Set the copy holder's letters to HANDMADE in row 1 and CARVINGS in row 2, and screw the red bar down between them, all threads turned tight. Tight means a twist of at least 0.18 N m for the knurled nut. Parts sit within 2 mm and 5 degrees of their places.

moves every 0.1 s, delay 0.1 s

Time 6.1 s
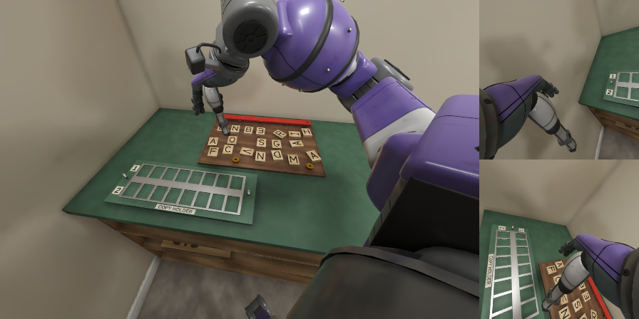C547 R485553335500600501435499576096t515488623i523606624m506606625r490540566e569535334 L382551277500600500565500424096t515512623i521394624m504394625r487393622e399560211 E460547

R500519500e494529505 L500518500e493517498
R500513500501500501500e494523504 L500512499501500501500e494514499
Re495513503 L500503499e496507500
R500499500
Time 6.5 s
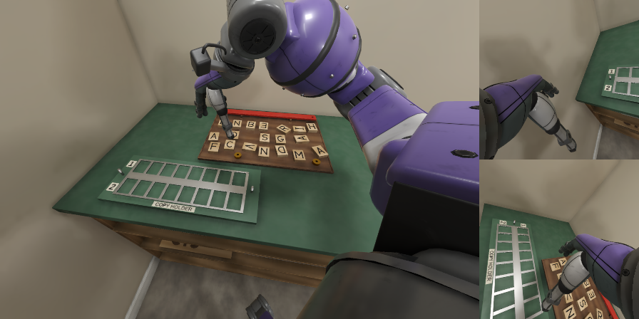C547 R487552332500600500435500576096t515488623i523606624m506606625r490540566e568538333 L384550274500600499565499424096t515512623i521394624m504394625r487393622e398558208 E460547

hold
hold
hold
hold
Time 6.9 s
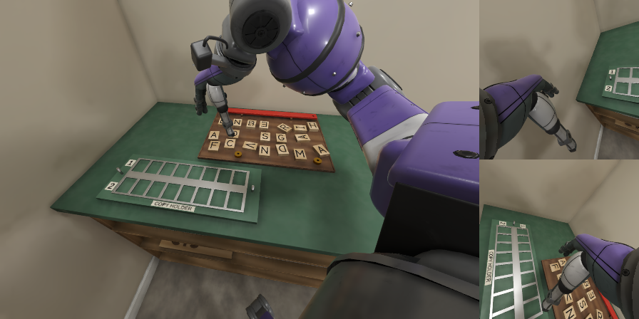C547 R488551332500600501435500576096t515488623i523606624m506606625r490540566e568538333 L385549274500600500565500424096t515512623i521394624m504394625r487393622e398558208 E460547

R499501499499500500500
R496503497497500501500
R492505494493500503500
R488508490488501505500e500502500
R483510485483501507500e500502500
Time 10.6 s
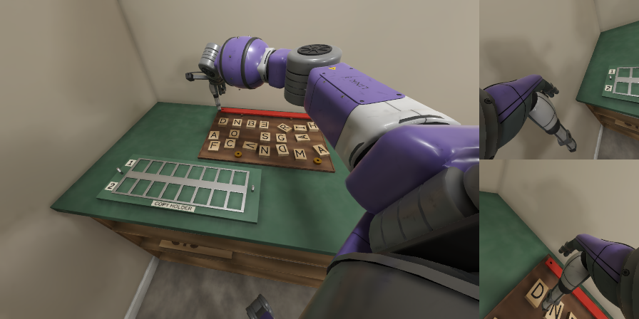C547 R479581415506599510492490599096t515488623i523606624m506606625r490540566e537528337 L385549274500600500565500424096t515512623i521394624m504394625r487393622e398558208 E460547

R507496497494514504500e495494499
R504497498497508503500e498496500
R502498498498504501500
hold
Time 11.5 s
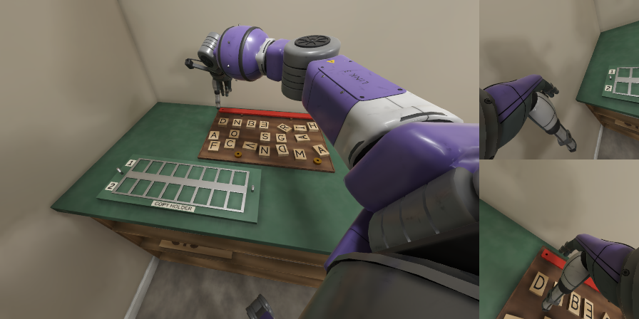C547 R482579413500600500514500599096t515488623i523606624m506606625r490540566e535526337 L385549274500600500565500424096t515512623i521394624m504394625r487393622e398558208 E460547

R500512500t500511501i501486500m500488500
R499519501t500513500i501489500m500488500
R499526501501499500500t500511500i500495500m500489500
R500531500t500505500i500496500m500495500
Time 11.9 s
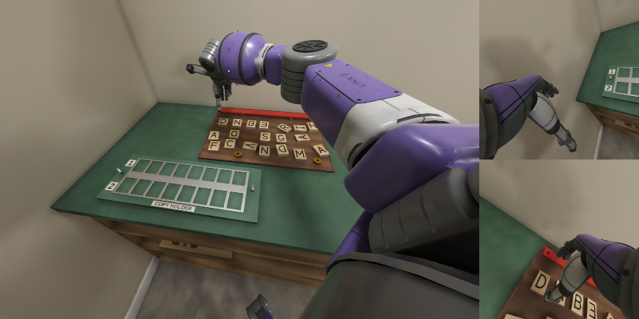C547 R482584413500600500514500599075t515501624i524589625m506593625r490540566e534528337 L384549274500600500565500424096t515512623i521394624m504394625r487393622e398558208 E460547

R501531500i500499500m501500500
R500525500t500507500i500495500m500498500r500500499
R500515500t500502500i500499500r501500500
R500508500t500506500i500497500m500496500r500500499
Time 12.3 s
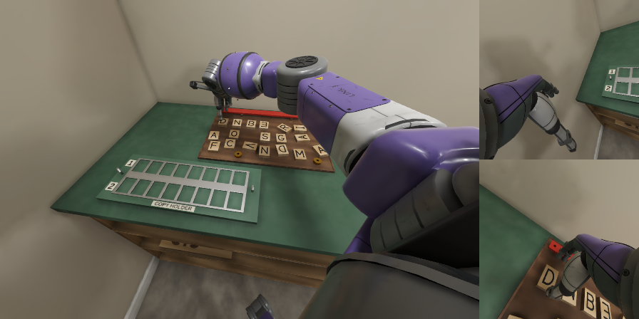C547 R482596413500600500513500599064t515507624i524585625m507588625r490540566e533534337 L384549274500600500565500424096t515512623i521394624m504394625r487393622e398558208 E460547

Rt500498500i500502500m500499500r500500501
hold
hold
hold
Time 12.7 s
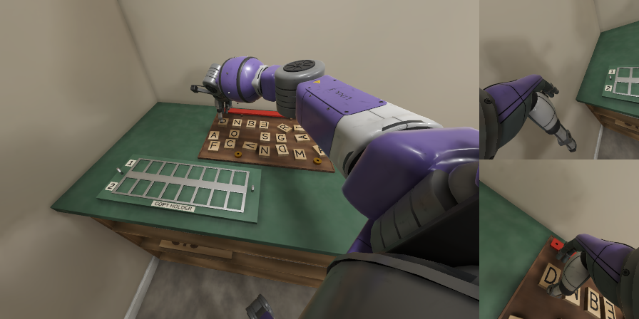C547 R482598413500600500513500599061t515509624i524585625m506585625r490540566e533535337 L384549274500600500565500424096t515512623i521394624m504394625r487393622e398558208 E460547

hold
R500502500
R499505500500501500500
R499509499
R499512498500502500500
R499511498
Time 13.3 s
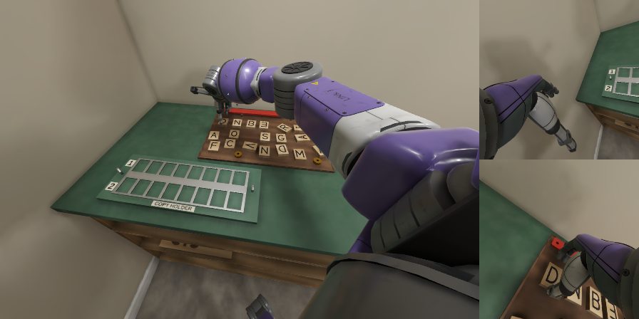C547 R482600413500600500515500599062t515508624i524585625m506585625r490540567e532537336 L385549274500600500565500424096t515512623i521394624m504394625r487393622e398558208 E460547

R499507499
R500503499
hold
R500500500
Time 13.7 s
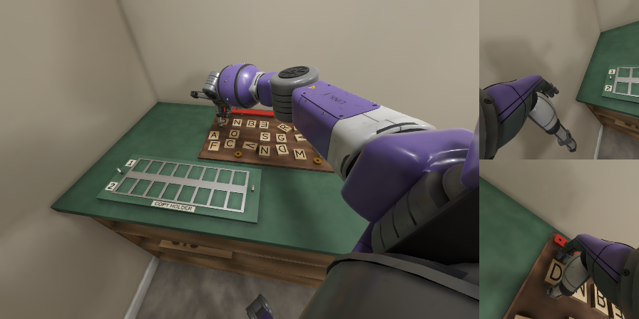C547 R482603412500600500516500599062t515508624i524585625m506585625r490540567e531538336 L385549274500600500565500424096t515512623i521394624m504394625r487393622e398558208 E460547

hold
hold
hold
R500501500
R500502500
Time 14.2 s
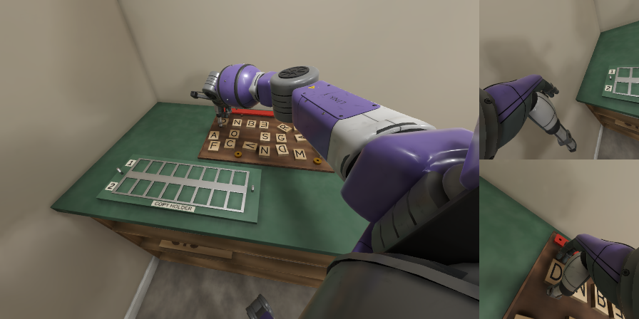C547 R481603412500600500516500599062t515508624i524585625m506585625r490540567e531538336 L384549274500600500565500424096t515512623i521394624m504394625r487393622e398558208 E460547

R500503500
R500503500
R500502500
R500502500
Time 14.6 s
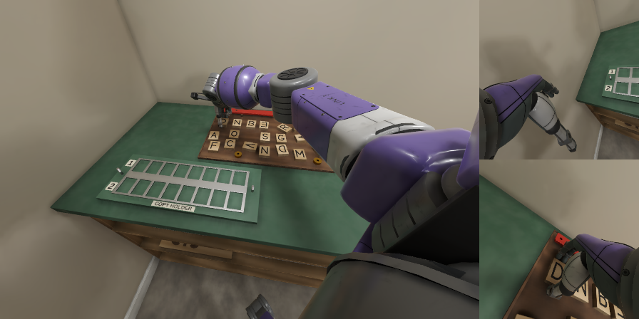C547 R481604412500600500516500599062t515508624i524585625m506585625r490540567e531539336 L385549274500600500565500424096t515512623i521394624m504394625r487393622e398558208 E460547

R500502500
R500502500
R500502500
R500502500
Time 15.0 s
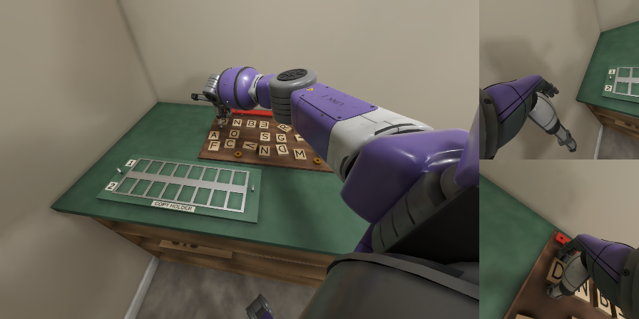C547 R482605412500600500516500599062t515508624i524585625m506585625r490540567e530539336 L384549274500600500565500424096t515512623i521394624m504394625r487393622e398558208 E460547

R500503500
R500504500m500501500
R500500500
hold
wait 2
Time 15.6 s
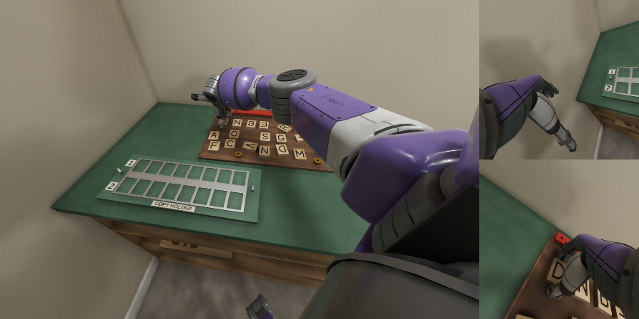C547 R482605412500600500516499599062t515508624i524585625m506585625r490540567e530539336 L385549274500600500565500424096t515512623i521394624m504394625r487393622e398558208 E460547

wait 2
R500499500
R500498499m500501501
R500497500500501501500
R501497500
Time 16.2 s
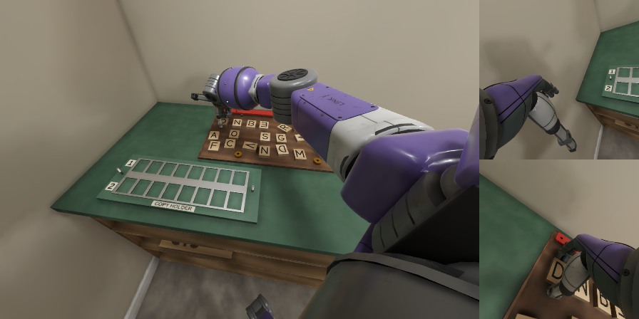C547 R481604412500600500516500599063t515508624i524585625m506586626r490540567e531539336 L384549274500600500565500424096t515512623i521394624m504394625r487393622e398558208 E460547

Rm500499499
hold
hold
R500500500500499500500t500505500i500495500m500495500
R500500500500498500500
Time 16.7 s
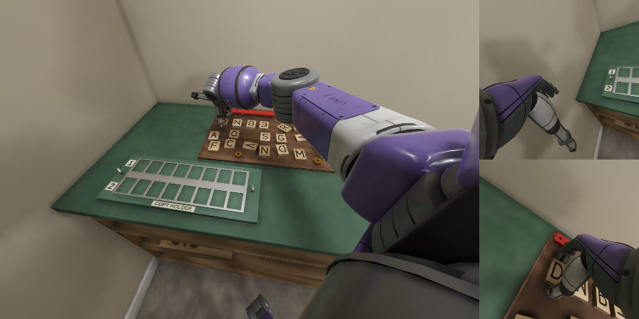C547 R482604412499600500516500599062t515508624i524585625m506585625r490540567e531539336 L385549274500600500565500424096t515512623i521394624m504394625r487393622e398558208 E460547

R500500500500498500500t500505500i500495500m500495500
R500500500500498500500t500504500i500495500m500495500
Rt500504500i500495500m500495500
Rt499500500i500499500m500500501
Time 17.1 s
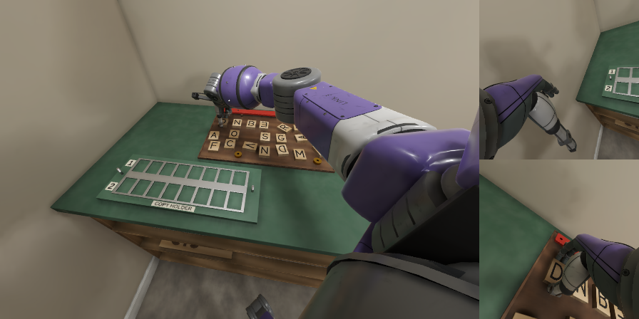C547 R482604412499600500513500599051t515512625i524578625m506579625r490540567e532539336 L385549274500600500565500424096t515512623i521394624m504394625r487393622e398558208 E460547

Rt500509499i499498499m500498499r500500498
Rt501517498i499494499m500494498r500500497
Rt502521497i499491499m500491498r500500497
R500496499i499490499m500491498r500500497
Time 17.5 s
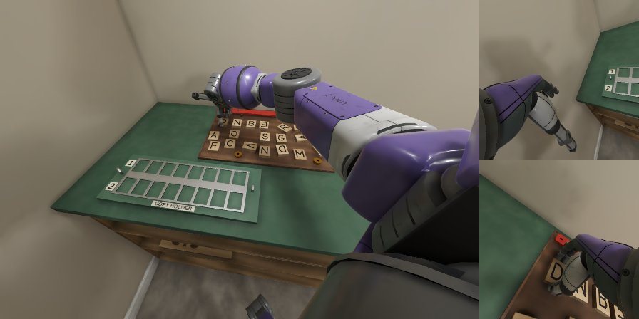C547 R482604412499600500513500599050t515514624i523579625m506579625r490540564e532539336 L385549274500600500565500424096t515512623i521394624m504394625r487393622e398558208 E460547

R500491497t501520497i499488499m500489498r500500497
R501480489r500500497
R502472479500500499500r500500497
R503473467
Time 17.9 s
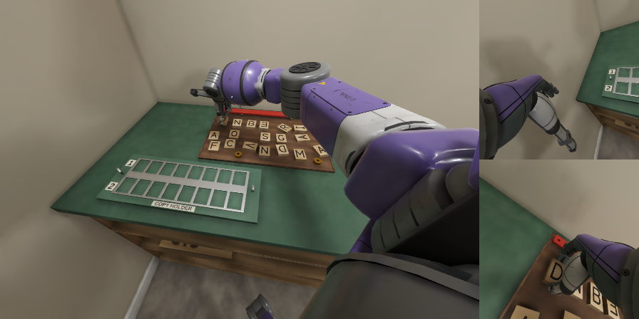C547 R482596408500600501513499599049t515514624i523578625m507578625r490540560e539534337 L384549274500600500565500424096t515512623i521394624m504394625r487393622e398558208 E460547

R503480456499500499500t502521496r500501497
R504489449499500499500e527489500
R504496448500500498500e524492498
R505500447r500501498e520497498
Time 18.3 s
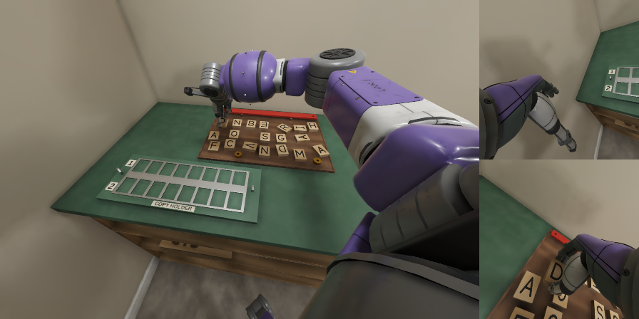C547 R484591388501600502513498599049t515514624i523578626m507578625r490541557e551530337 L384549274500600500565500424096t515512623i521394624m504394625r487393622e398558208 E460547

R504501449e515498498
R504501448499501498500
R504501447
R505502446
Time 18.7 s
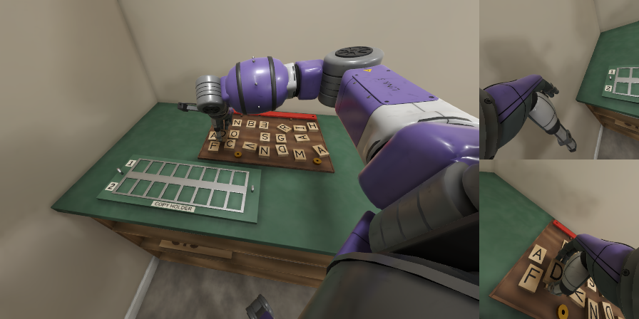C547 R485591369502600502514498599049t515514624i523578626m507578625r490542556e555530337 L384549274500600500565500424096t515512623i521394624m504394625r487393622e398558208 E460547

R505501449500500498500
R504503447e493501501
R503506448500501498500e487503502
R504511453e486506502
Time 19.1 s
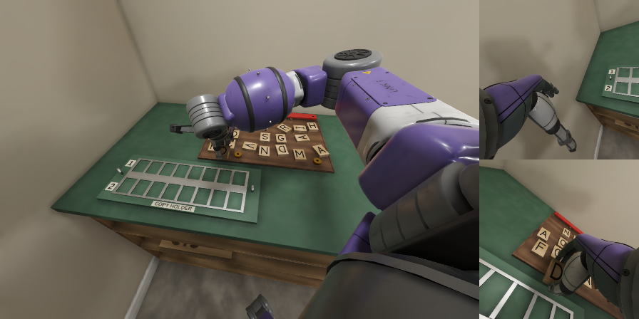C547 R488592345504600503515496599049t515514624i523578626m507578625r490542556e554531337 L384549274500600500565500424096t515512623i521394624m504394625r487393622e398558208 E460547

R503515460
R502513474499500499500
R501508486
hold
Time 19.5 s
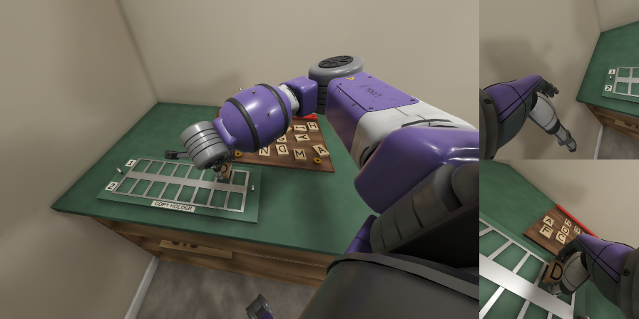C547 R489596333505600503515497599049t515514624i523578626m507578625r490542556e550534337 L384549274500600500565500424096t515512623i521394624m504394625r487393622e398558208 E460547

R500501499
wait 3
R500500500
hold
hold
R501503501500500501500
R501507501501500502500
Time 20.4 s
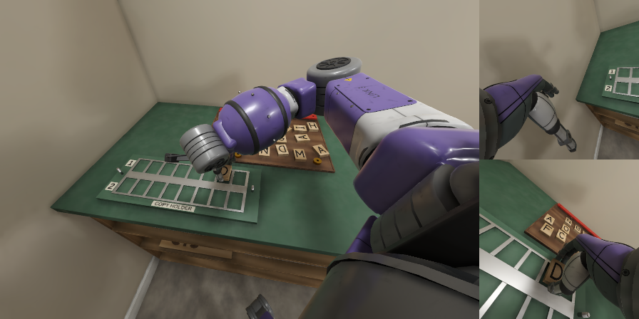C547 R489597332505600502515497599049t515514624i523578626m507578625r490542556e550535337 L384549274500600500565500424096t515512623i521394624m504394625r487393622e398558208 E460547

R501509501
R500508501
R500505500
R500503500
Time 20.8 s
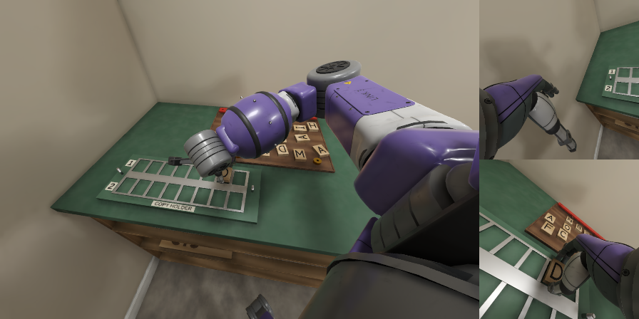C547 R489600333503600503515496599049t515514624i523578626m507578625r490542556e550536337 L384549274500600500565500424096t515512623i521394624m504394625r487393622e398558208 E460547

hold
hold
R498500499
R497500498500501501500
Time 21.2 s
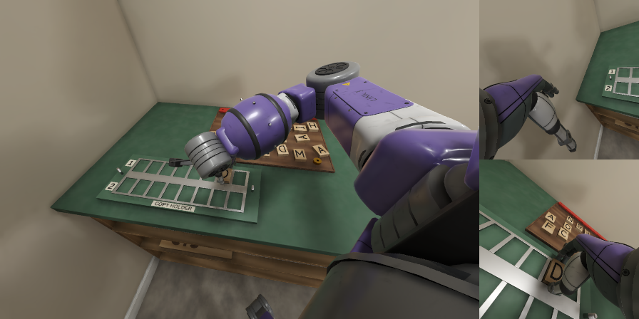C547 R489601333503600503515496599049t515514624i523578626m507578625r490542556e550536337 L384549274500600500565500424096t515512623i521394624m504394625r487393622e398558208 E460547

R498501498499501502500
R500501499499500503500
R501502500498499503500
R502503501498500504500
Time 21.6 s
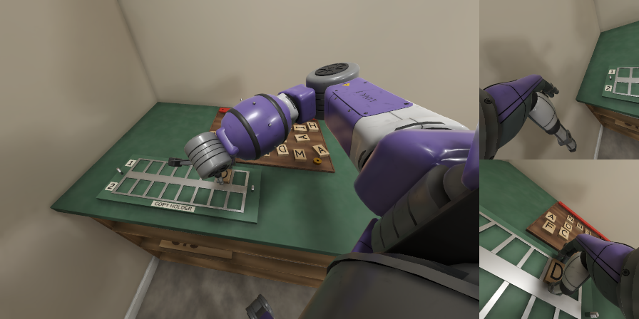C547 R489601332501600502516498599049t515515624i523578626m507578625r490542556e551537337 L384549274500600500565500424096t515512623i521394624m504394625r487393622e398558208 E460547

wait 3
Rt501516498i500492499m499492498r500501500
R500500500t500505500i500497500m500497500
R500499500t500499500i500501500m500501500r500499500
R500498500t500499500r500499500
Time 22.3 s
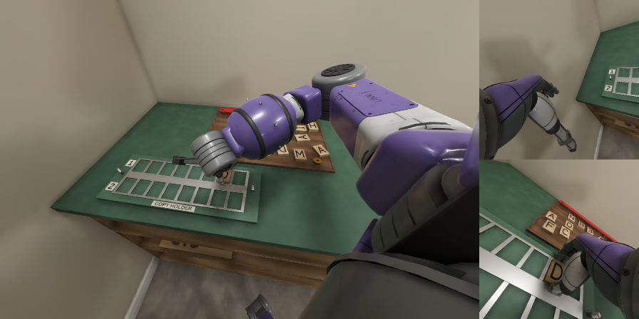C547 R489602332498600501516500599050t515514624i524578626m506578625r490543556e553537336 L384549274500600500565500424096t515512623i521394624m504394625r487393622e398558208 E460547

R501495501t500499500i500502500m500502500
R502491503t500498500i500502500m500502500
R506482510t500495500i500506500m500505500r500500502
R510475519t500496500r500499505e520484497
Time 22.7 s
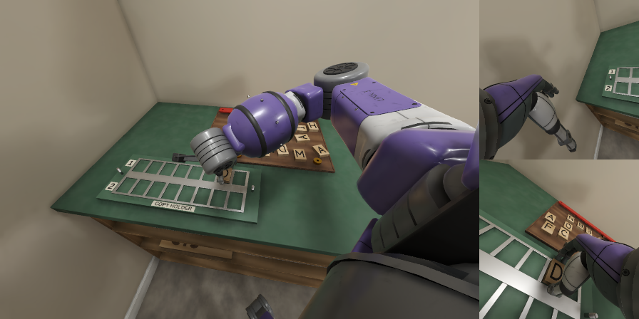C547 R489600333498600501516500599054t515512625i524580626m507581626r490542556e554536336 L384549274500600500565500424096t515512623i521394624m504394625r487393622e398558208 E460547

R517479531r500499506e531484494
R523487541r500499506e536490490
R526495546r500499505e536496488
R526498547e531496488
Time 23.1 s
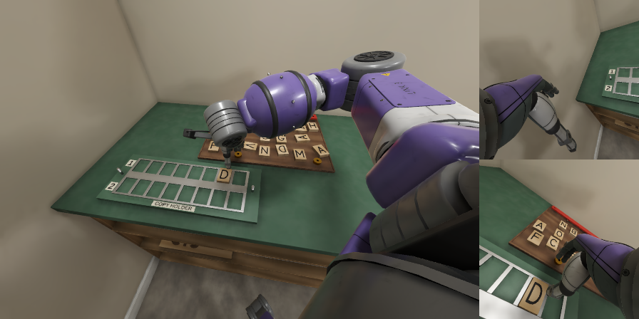C547 R496592345498600500516500599062t515508625i524585626m507585625r490541562e566531334 L384549274500600500565500424096t515512623i521394624m504394625r487393622e398558208 E460547

R526500546t500501500r500500502
R526500547500501500500
R526500547r500500501
R526500548
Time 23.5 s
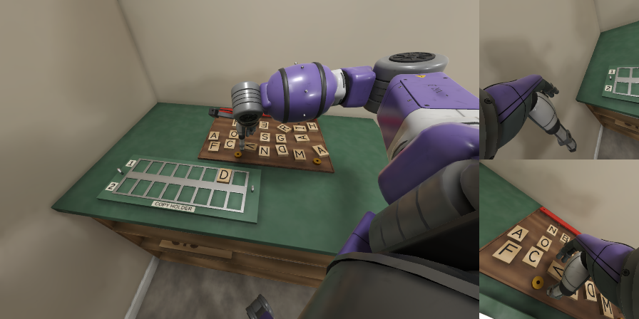C547 R507592365498600500516500599062t515508625i524586626m507585625r490540565e578530330 L384550274500600500565500424096t515512623i521394624m504394625r487393622e398558207 E460547

R526500548501500499500
R526501547
R526503547
R525507546e497499502
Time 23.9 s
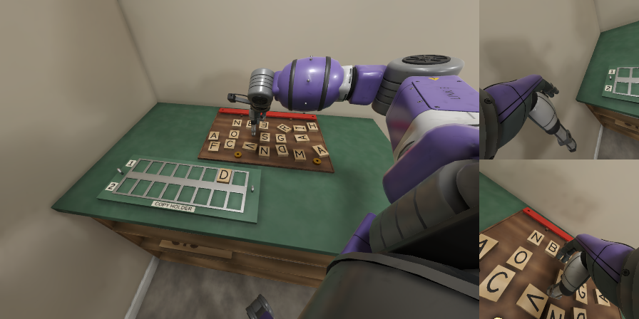C547 R518592385499600500516500599062t515508625i524586626m507585625r490540566e581531328 L384550274500600500565500424096t515512623i521394624m504394625r487393622e398558207 E460547

R522512541
R519515535501501500500
R512513523
R506508511
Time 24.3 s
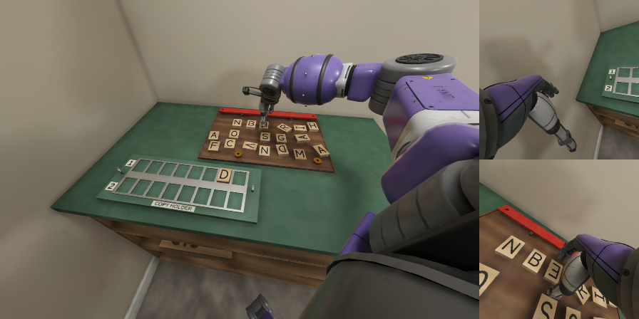C547 R528596403499600500517500599062t515508625i524586626m507585625r490540566e579531329 L384549274500600500565500424096t515512623i521394624m504394625r487393622e398558208 E460547

R502503504
R500501501
hold
hold
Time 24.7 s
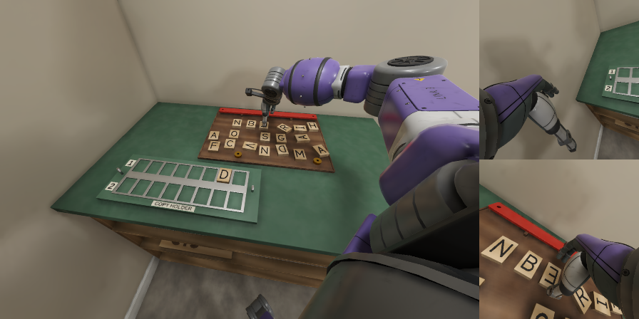C547 R529598406499600500517500599062t515508625i524586626m507585625r490540566e578531329 L384549274500600500565500424096t515512623i521394624m504394625r487393622e398558208 E460547

hold
R500502500
R499505500500499500500
R499511500500498500500
R499514500500498500500
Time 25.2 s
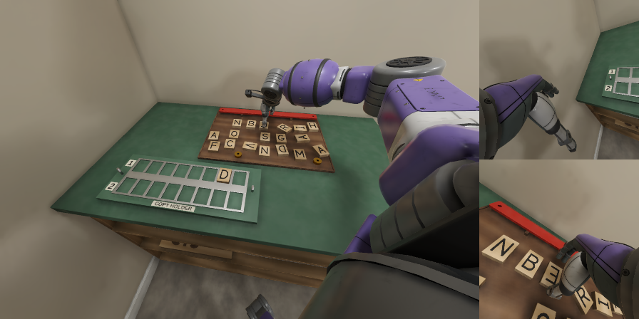C547 R529599406499600500516500599062t515508625i524586626m507585625r490540566e577532330 L384549274500600500565500424096t515512623i521394624m504394625r487393622e398558208 E460547

R500513500500498500500
R500508500
hold
hold
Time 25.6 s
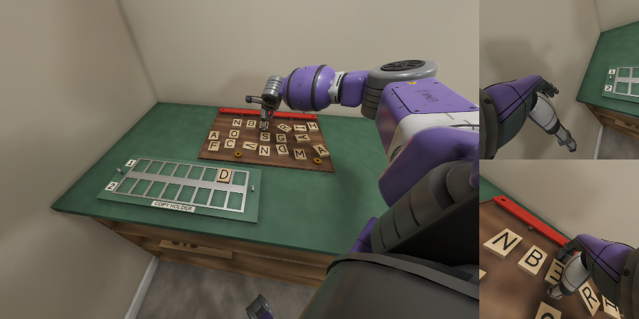C547 R529604406499600500514500599062t515508625i524586626m507585625r490540566e577533330 L384549274500600500565500424096t515512623i521394624m504394625r487393622e398558208 E460547

hold
R500500500500501500500t500505500i500496500m500495500
R500500500500502500500
R500500500500502500500i500496500m500495500
R500500500500502500500t500504500i500495500m500495500
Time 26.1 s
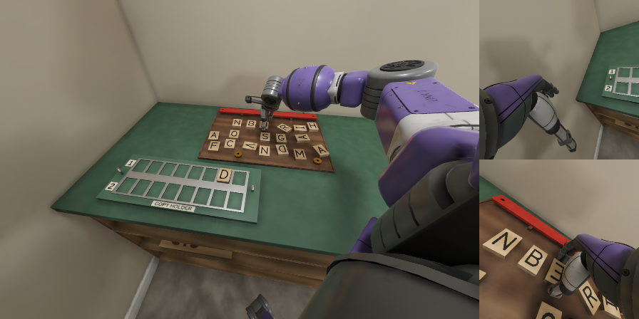C547 R529604406499600500515500599055t515512625i524583626m507581626r490540566e577533330 L384549274500600500565500424096t515512623i521394624m504394625r487393622e398558208 E460547

Rt500504500i500495500m500495500
Rt500499500i500495500m500500499
Rt500504499i500498499m500498499
Rt501513498i499496499m500494498r500500498
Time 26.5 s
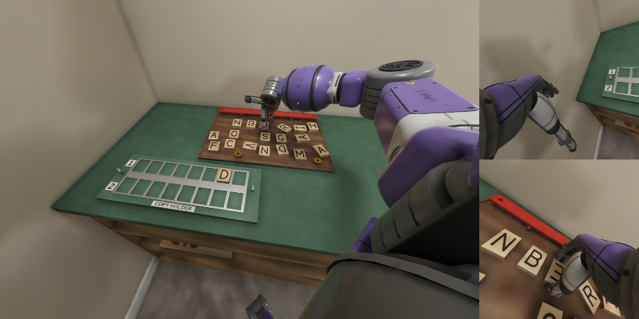C547 R529604406499600500517500599052t515512625i524578626m507579625r490540566e576533330 L384549274500600500565500424096t515512623i521394624m504394625r487393622e398558208 E460547

R500499500t501521497i499493499m500491498r500500497
R500496500t501521497i499491499m499490498r500500497
R499490498500499500500t501521497i499489499m499488498r500500497
R498480494500493500500r500500497
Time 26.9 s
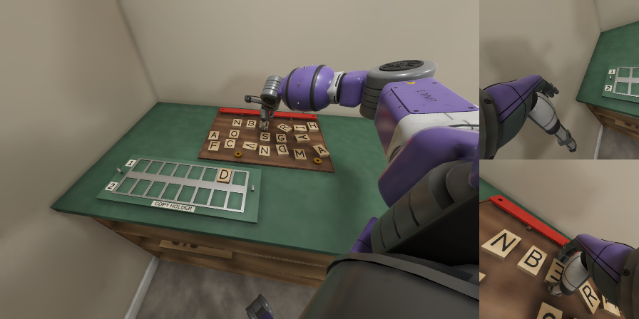C547 R529603406499600500517500599049t515515624i523579625m507578625r490540563e576533330 L384549274500600500565500424096t515512623i521394624m504394625r487393622e398558208 E460547

R496472489500487499500r500500497
R493473482500479499500r500500497
R491481477500472500500
R491490474500468500500m500489497r500501497
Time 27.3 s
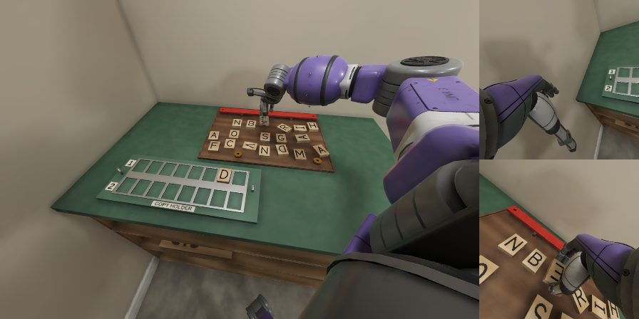C547 R527594401500600501499499600049t515514624i523578625m506578625r490540560e583531327 L384549274500600500565500424096t515512623i521394624m504394625r487393622e398558208 E460547

R491497473500468500500
R490500473500467500500
R490500473500468500500r500501499
R490500473500468500500
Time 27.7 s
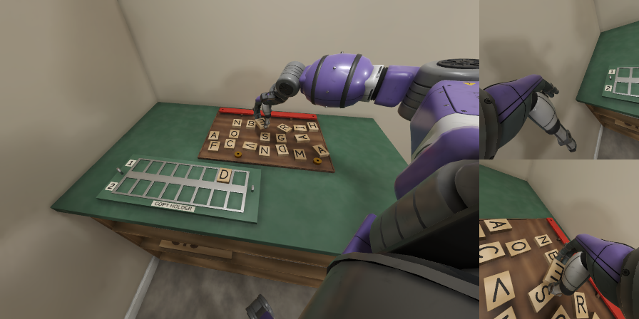C547 R523591390501600501454499589049t515514624i523578625m506578625r490541557e591530321 L384549274500600500565500424096t515512623i521394624m504394625r487393622e398558208 E460547

R490500473500468500500
R489501473500467500500r500501499
R490501473500467500500
R490500473500467501500
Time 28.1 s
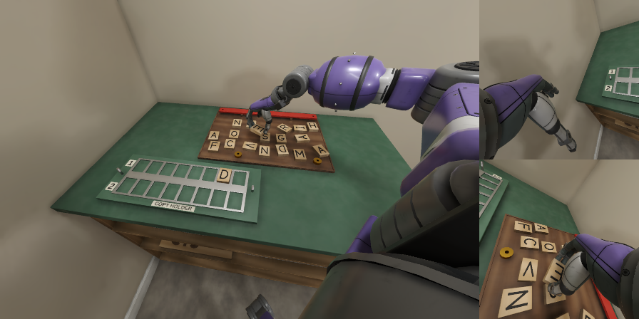C547 R519591379500600502419499558049t515514624i523578625m506577625r490542556e595530318 L384549274500600500565500424096t515512623i521394624m504394625r487393622e398558208 E460547

R490500472500467501500
R490500473500467500500
R490501473500467500500
R490500474500468500500
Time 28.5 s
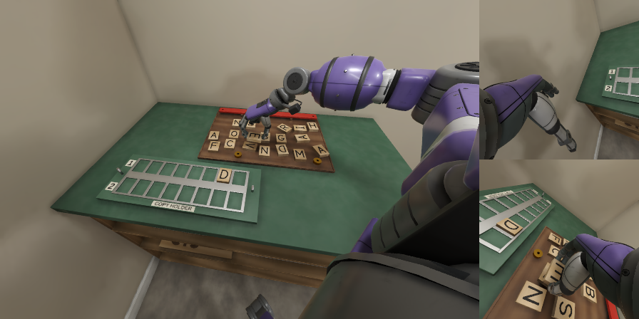C547 R514591366499600503400498508049t515514624i523578625m506577625r490543555e594530319 L384549274500600500565500424096t515512623i521394624m504394625r487393622e398558208 E460547

R490500473500468501500e490498509
R490500473500467501500e488497511
R490500473500467501500
R490501474500468500500
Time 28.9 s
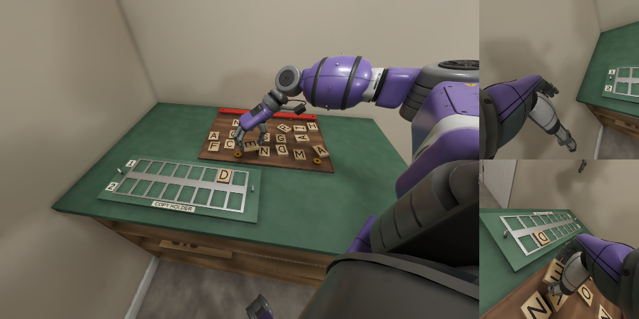C547 R510591356496600503406497467049t515514624i523578625m506577625r490543555e591530321 L384549274500600500565500424096t515512623i521394624m504394625r487393622e398558208 E460547

R490500473500468500500
R490500473500468500500
R490501473500467501500
R490503474500468501500
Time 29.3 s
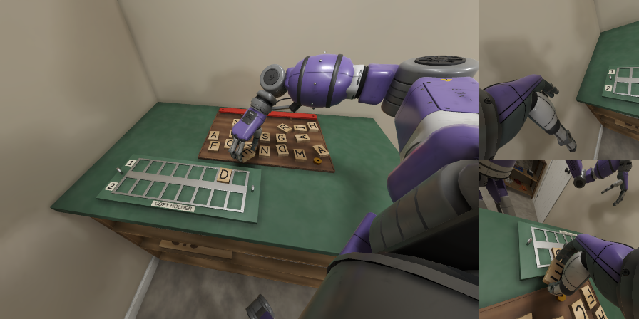C547 R506591344495600501431498427049t515514624i523578625m506577625r490543555e584530326 L385549274500600500565500424096t515512623i521394624m504394625r487393622e398558208 E460547

R490506474500469500500e477498512
R491510476500471500500
R492513480499476500500
R495513487499484500500
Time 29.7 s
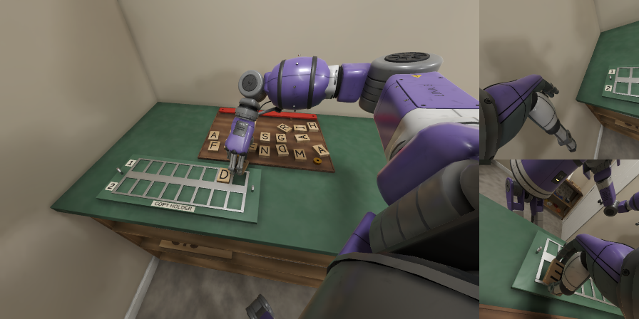C547 R502593333494600499470498405049t515514624i523578625m506577625r490543555e574530331 L385549274500600500565500424096t515512623i521394624m504394625r487393622e398558208 E460547

R498508493500492500500
R499503497500497500500
R500501499
hold
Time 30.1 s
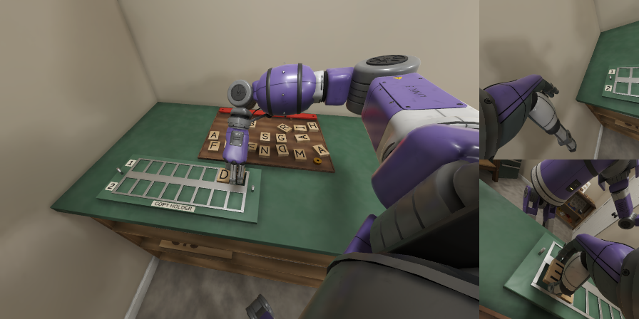C547 R501597329495600497486497401049t515514624i523578625m506577625r490543555e570532333 L384549274500600500565500424096t515512623i521394624m504394625r487393622e398558208 E460547

hold
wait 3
R501500501500499500500
R502500501500498500500
R503500501500498500500
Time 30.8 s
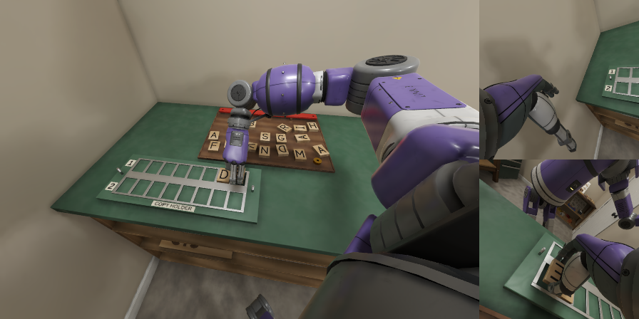C547 R501597330495600497486497401049t515514624i523578625m506577625r490543555e570532333 L385549274500600500565500424096t515512623i521394624m504394625r487393622e398558208 E460547

R503501501501498500500
R502504501
R501506500
R500507500t500521497i500490499
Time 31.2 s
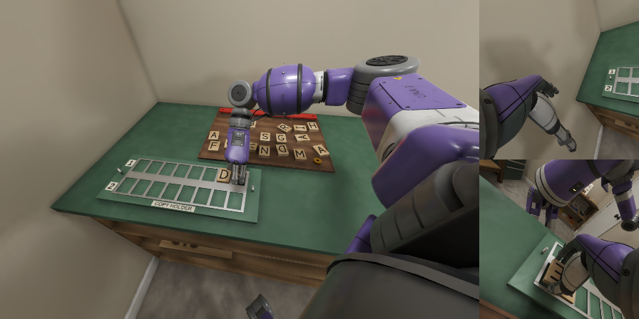C547 R502598330495600498488497401049t515514624i523578625m506577625r490543555e570532333 L384549274500600500565500424096t515512623i521394624m504394625r487393622e398558208 E460547

R500507500
R500506500
hold
R500501500
